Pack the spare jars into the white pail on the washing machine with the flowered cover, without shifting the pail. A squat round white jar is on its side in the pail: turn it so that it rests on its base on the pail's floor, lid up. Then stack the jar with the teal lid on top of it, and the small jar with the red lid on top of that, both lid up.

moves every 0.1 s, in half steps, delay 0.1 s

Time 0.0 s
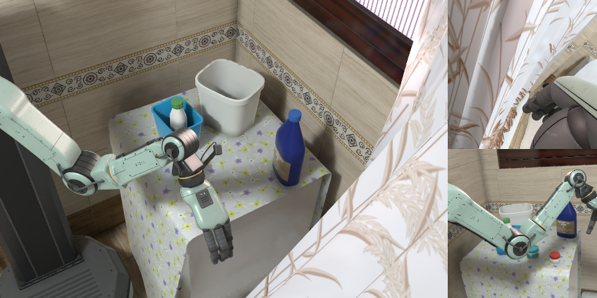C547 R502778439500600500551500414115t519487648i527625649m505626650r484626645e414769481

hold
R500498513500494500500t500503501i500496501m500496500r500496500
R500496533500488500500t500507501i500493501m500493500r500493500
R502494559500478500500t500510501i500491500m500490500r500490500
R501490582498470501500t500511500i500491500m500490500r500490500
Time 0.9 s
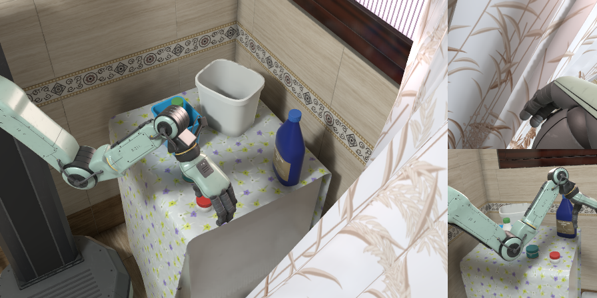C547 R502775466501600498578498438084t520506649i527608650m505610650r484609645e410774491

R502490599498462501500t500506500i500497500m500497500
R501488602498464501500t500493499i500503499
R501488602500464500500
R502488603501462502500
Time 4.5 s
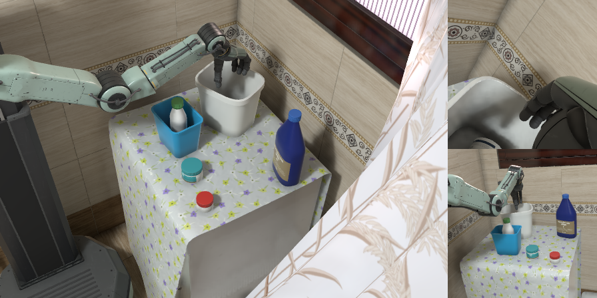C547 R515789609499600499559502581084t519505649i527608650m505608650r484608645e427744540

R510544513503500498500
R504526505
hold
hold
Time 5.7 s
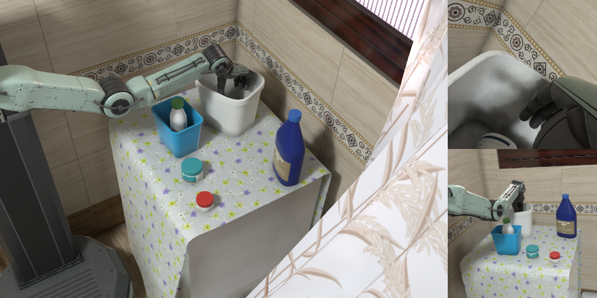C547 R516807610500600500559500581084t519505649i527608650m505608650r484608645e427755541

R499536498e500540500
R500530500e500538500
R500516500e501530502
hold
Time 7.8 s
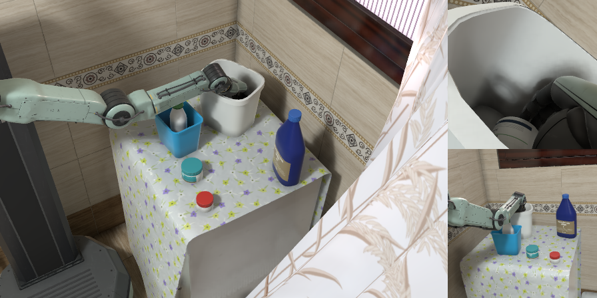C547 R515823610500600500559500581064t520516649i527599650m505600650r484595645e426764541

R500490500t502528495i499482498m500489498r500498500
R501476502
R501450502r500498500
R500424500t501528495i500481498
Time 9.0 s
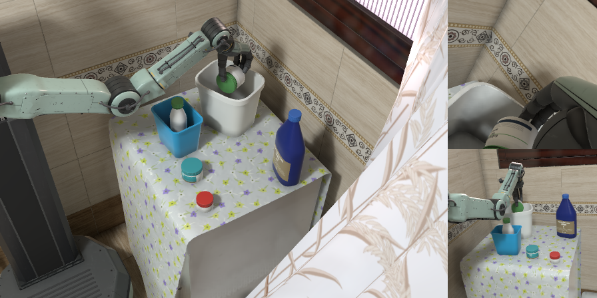C547 R515775605499600495557504582064t520516649i527599650m505599650r484592645e433751542

R492448423478484507500
R490470410476482508500
R489490406473480508500
R492506406472478509500
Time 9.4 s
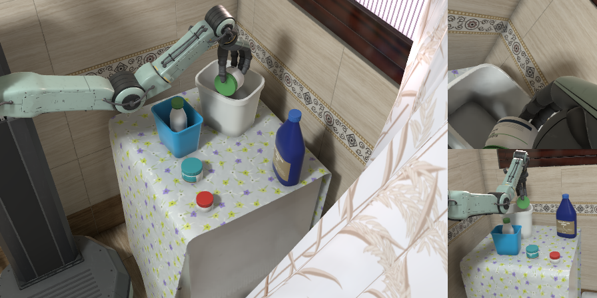C547 R513768583497597475543523587064t520516649i527599650m505599650r484592645e437746538

R491520412470478510500
R490534417470480507500
R489548426470478507500
R490560430472478509500
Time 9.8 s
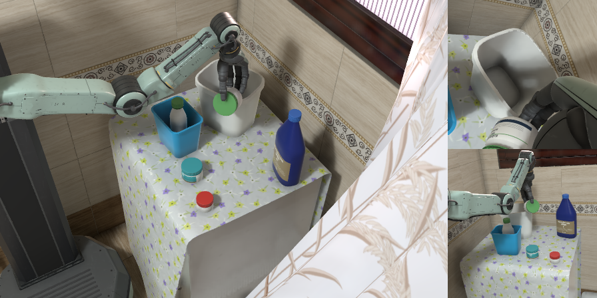C547 R512775567498590457529542586064t520516649i527599650m505599650r484592645e438748534

R490574437472480509500
R492584443470480507500
R493586448470478507500
R493588450473480508500
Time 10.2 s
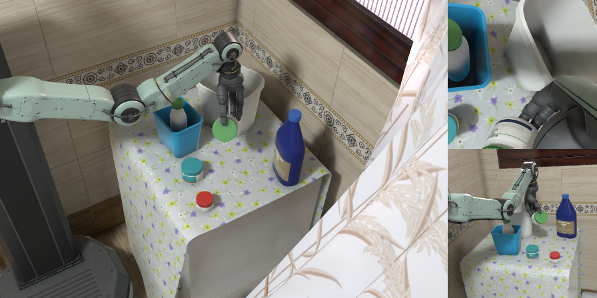C547 R511792553501579439513561578064t520516649i527599650m505599650r484592645e436755533

R490588450473480508500t500528495m501489498
R492588449472480506500
R491584452474480505500
R492578456476482505500
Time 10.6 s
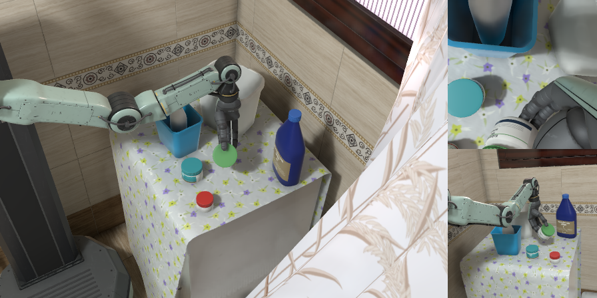C547 R510811541508565425499576565064t520516649i527599650m505599650r484592645e432762532

R494560465481486504500
R495540476487490502500
R497520490494494502500
hold
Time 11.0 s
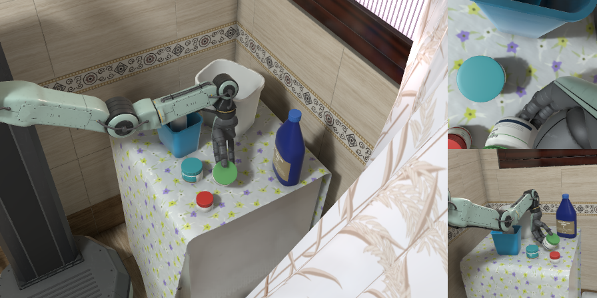C547 R509821535512557419492582556064t520516649i527599650m506599650r484592645e431764532

hold
hold
R500510500498500497500
R502522499t500521497i500486499m500492499r500498500
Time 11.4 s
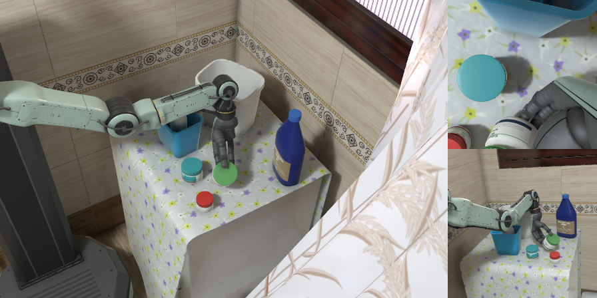C547 R509822535513556418492583556064t520516649i527599650m506599650r484592645e430765532

R500520500498502497500t500507500i500495500m500497500r500499500
R501512502499502498500t500499500i500501500m500501500r500501500
hold
R500500500i500501500m500501500r500502500
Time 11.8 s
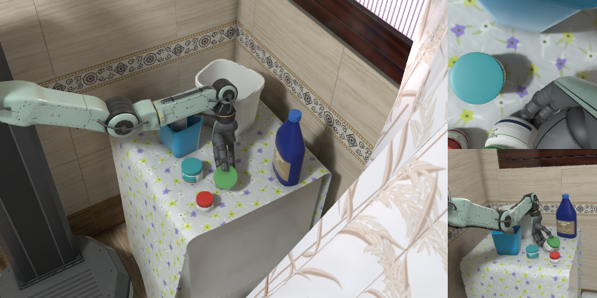C547 R510825535512556418494583555068t520514649i528601650m505601650r483592645e431764532

Rt500499500
R498502501t500497500i500502500m500503500r500503500
R498502507t500491500i500506500m500507500r500509500
R497500512t500490500i500510500m500509500r500515500
R498498514t500490500i500511500m500510500r500516500
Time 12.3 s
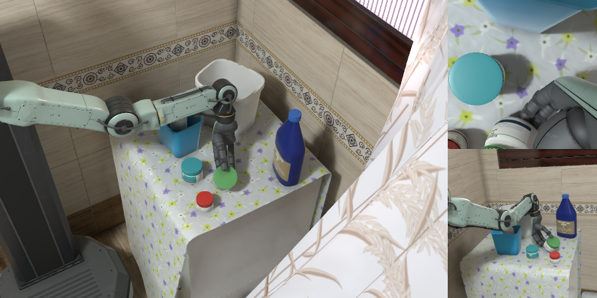C547 R509825536512556418494583555083t519506649i528608650m505608650r483602645e431764533

R498500514t500491499i499511499m500509499r500513500
R498500514503500500500t500494500
R498498511507502500500m500502500
R500498503516506498500i500498500m500499500
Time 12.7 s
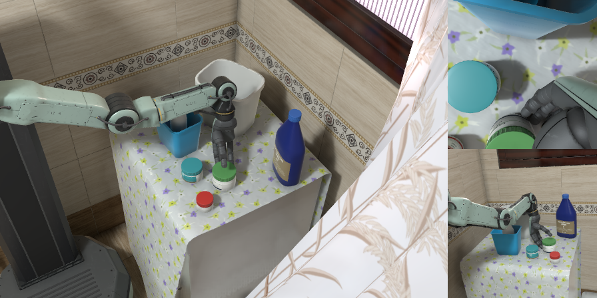C547 R509825539512557419494582557101t519498649i527618649m505617650r483615645e431763534

R500496493526510498500i500496500m500498500
R499496488532510499500
R502496489532512499500
R502498489532512499500
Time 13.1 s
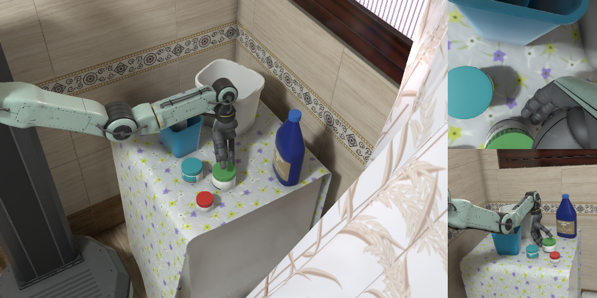C547 R509825539508572431499569572098t519497649i527614649m505615650r483615645e429769526

R502498489533512498500
R500498487534512499500
R500498487533512500500
R500498487532512499500
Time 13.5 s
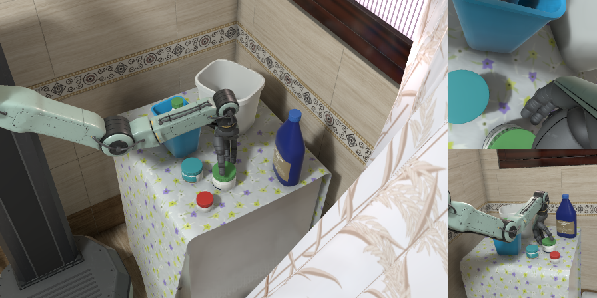C547 R509825537503587451506549587098t519497649i527614649m505615650r483615645e428774517

R499498488533512498500
R499498488533512498500
R500500487532510499500
R500500487532510499500
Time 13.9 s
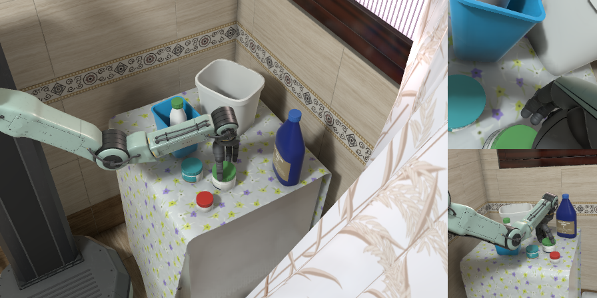C547 R509825535501597477516523596098t519497649i527614649m505615650r483615645e426779508

R499500488532512499500
R500500490529510498500
R498500491524508499500
hold
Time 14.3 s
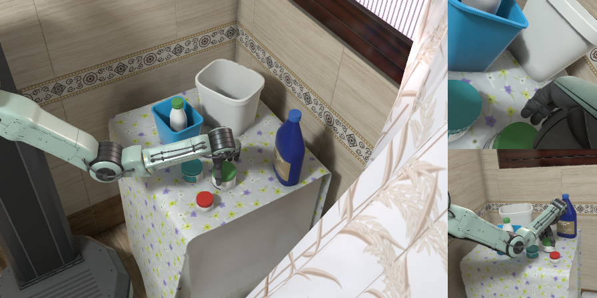C547 R509825534500600496522503597098t519497649i527614649m505615650r483615645e422783501

R499502498503502500500
hold
R500500500
Rt500501500i500496501m500498500r500498500
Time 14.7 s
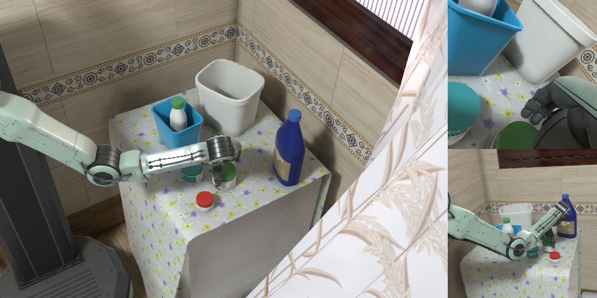C547 R509825534500600500524500597098t519497649i527614649m505615650r483615645e422784500

R501500494t500504500i500493500m500494500r500494500
R501500494t500508500i500490500m500491500r500491500
R500500497t500510500i501490500m500490500r500489500
Rt500511500i501490500m500490500r500489500
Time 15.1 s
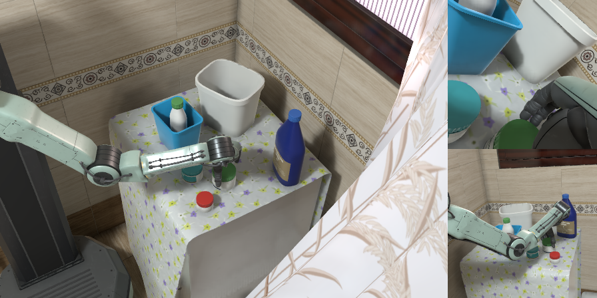C547 R509825533500600500524500597084t520503649i527605650m505607650r483608645e422783500

R499500498t500510500i500494500m500489500r500490500
Rt500498500i499500500m499500500r500495500
Rt500508500i500495500m500499500r500498500
R500500500t501520499i500488499m500496499
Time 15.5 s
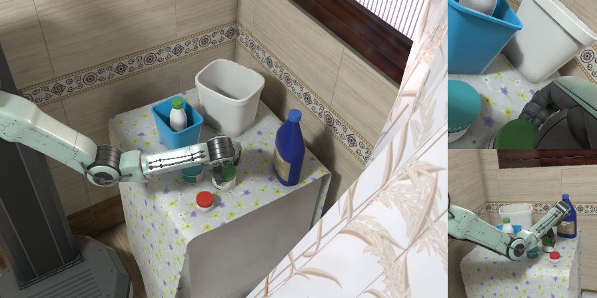C547 R509825533500600500524500597074t520509649i527600650m505602650r483597645e422784500

R500498500t501530497i500483499m501492499
R502490506500504500500t501528497
R502480513500508500500t501529496i499481498m500489498r500497500
R502458526500516500500
R502436539500524500500t502528497
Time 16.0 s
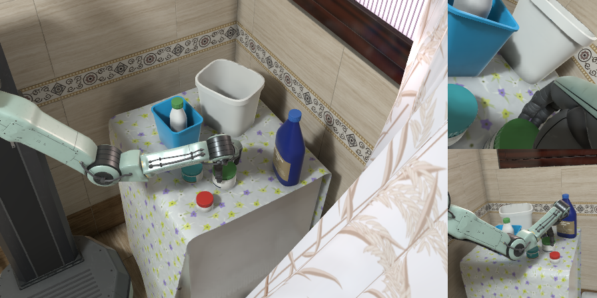C547 R509822535500600500529500596071t519511649i527600650m505602650r483595645e422784501

R503420548500530500500
R504414552500534500500
R505412554500536497500
R505412554499534498500
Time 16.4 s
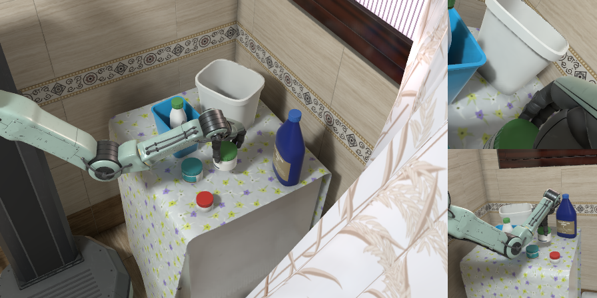C547 R510805546500600500551500586071t520510649i527600650m505602650r483594645e422783508

R505412554500534500500
R504412555500534500500
R505418556500536500500
R506422561500536500500
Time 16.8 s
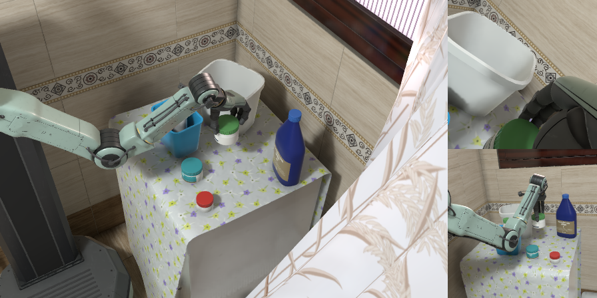C547 R511786558500600499572501570071t520510649i527600650m505602650r483594645e425777518

R505432566500534500500
R506442571500534500500
R508454577500534500500
R507464582500534497500
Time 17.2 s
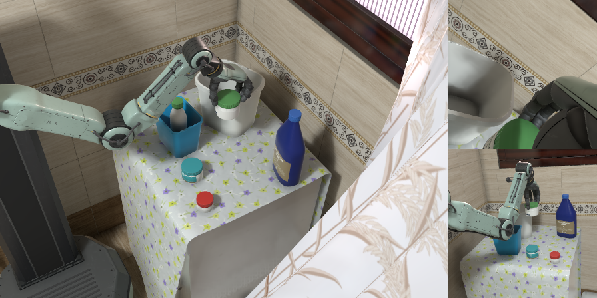C547 R512772573499600500588501548071t520510649i527600650m505602650r483594645e428769531

R507476590500536497500
R508488594499536498500
R508502597499534498500
R508518597499532498500
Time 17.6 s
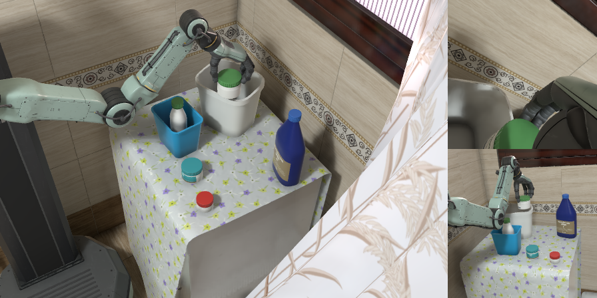C547 R514768593499600500598501522071t520510649i527600650m505602650r483594645e426759547

R508540587499530498500
R507562572502526499500t500529497
R504578549502516499500
R502584526500508497500
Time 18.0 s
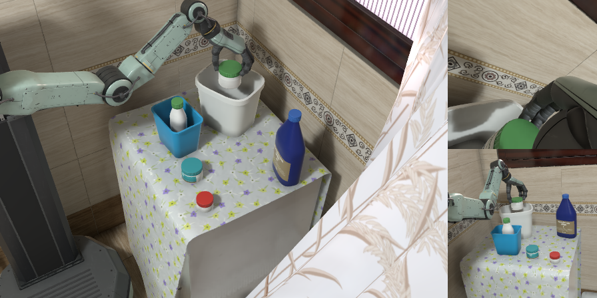C547 R515779611499600500600501501071t519510649i527600650m505602650r483594645e423753557

R502572509
R500550500
R499524498500500500500
hold
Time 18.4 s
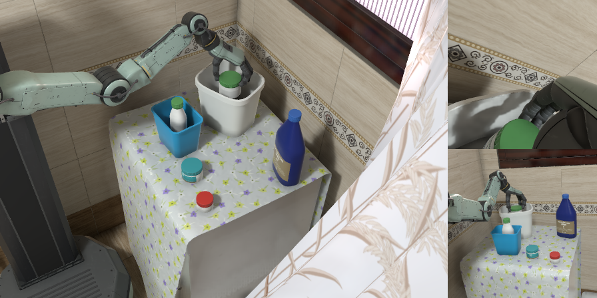C547 R516793613500600500600500498071t519510649i527600650m505602650r483594645e421756556

hold
R499498498
hold
hold
R500518500
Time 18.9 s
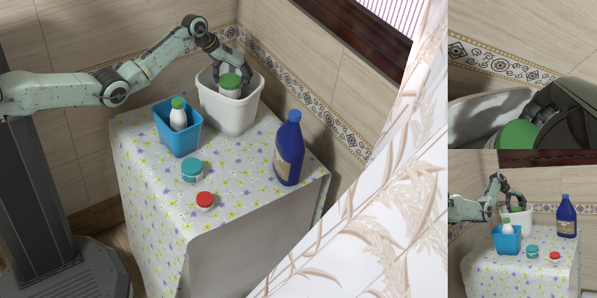C547 R516793613500600500600500498071t518510649i527600650m505602650r483594645e421756556

R498540501
R497564500
R499576498t502529496m501489499
R499582498
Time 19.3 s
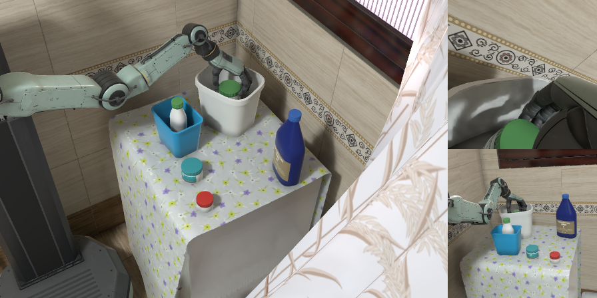C547 R515808613500600499600500498071t519510649i527600650m505602650r483594645e419760555

R500578500
R500564500
R500544500
R499528498
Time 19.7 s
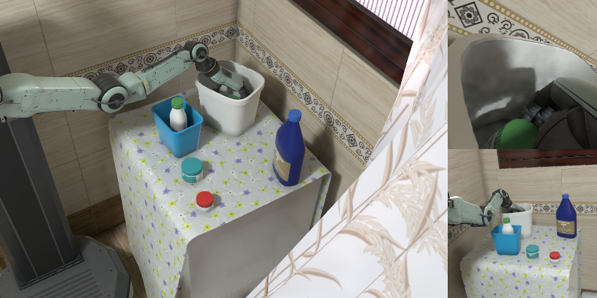C547 R516821613500600499600500498071t519510649i527600650m505602650r483594645e419761555

R497520500t502522498i500486499m500492499
R498512501t501507500i500495500m500497500
R500504500t500499500i500501500m500501500
Rr500501500
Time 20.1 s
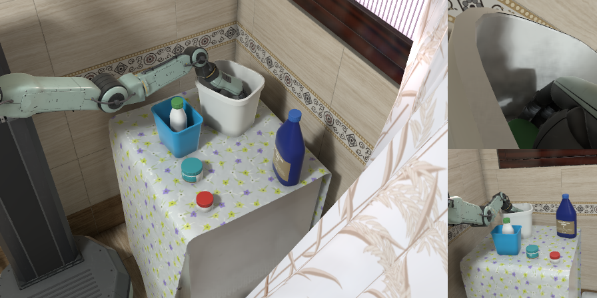C547 R516824613500600500600500498075t519508649i527601650m505603650r483594645e419761555

R499502498t499500500i500501500m500501500r500502500
Ri500501500m500501500
Rt500498500i500503500m500503500r500504500
Rt500494500i500508500m500507500r500509500
Rt501495500i500507500m500505500r500512500
Rt501497500i500504500r500510500
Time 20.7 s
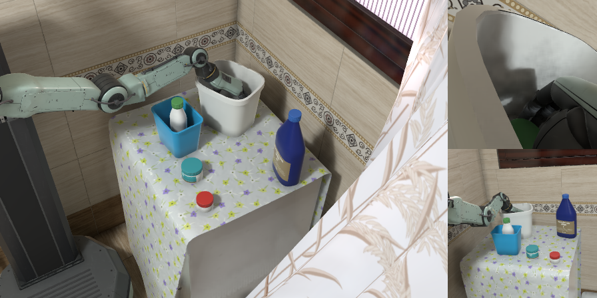C547 R515824613500600499600500498084t519504649i527607650m505608650r483602645e419761555

Rt501500500
R500496500
R500480500
R500460500
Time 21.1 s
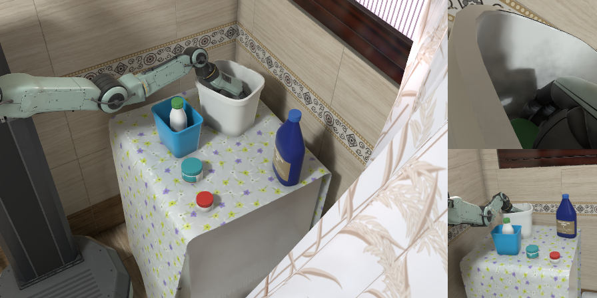C547 R515824613500600499600500498087t520503649i527609650m505609650r483609645e419761555

R500434500
R499414498
R496402495
R493402488
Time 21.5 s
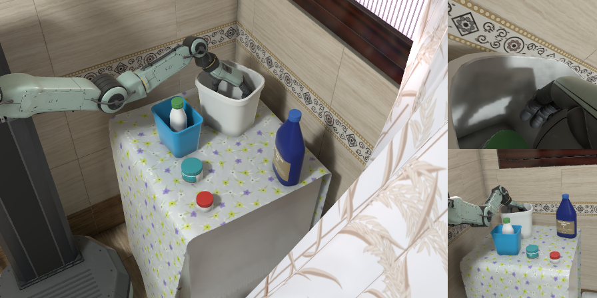C547 R515808613500600500600500498087t520503649i527609650m505609650r483609645e419761555

R488404474
R482412459
R474428442
R469444428
